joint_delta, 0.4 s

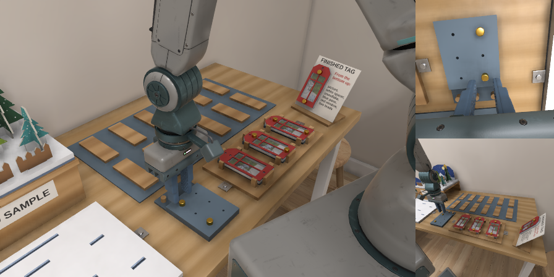R joints -33 35 -2 131 3 14 9, 374 192 42, 0 0 -100, -33 94 0, 24. Torso joints 560. Base. Camera -57 378 496, 71 -40 -58, -49 -87 1

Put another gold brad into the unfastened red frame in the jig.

R501526503497501476500500 B500500500
